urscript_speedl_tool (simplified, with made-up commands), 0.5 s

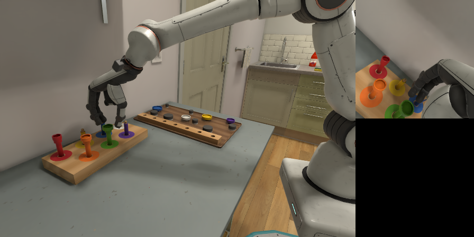R -220 269 601, -3 100 1, -93 -3 37, 47, tips 21 32 176, 34 101 178, 8 101 178, -14 58 89, -31 56 80. Base. Camera 1248, 1 39 92, 100 -3 0

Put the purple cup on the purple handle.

speedl(in_tool([-0.172, -0.139, -0.035, -0.01, 0.00, 0.10]), a=5)
rq_move(166)
set_thumb([0.002, 0.000, 0.002])
set_index([0.000, 0.000, 0.000])
set_middle([0.002, 0.000, 0.000])
set_ring([0.000, -0.002, 0.008])
set_little([0.001, 0.000, 0.006])
set_base([0.000, 0.000, 0.000])
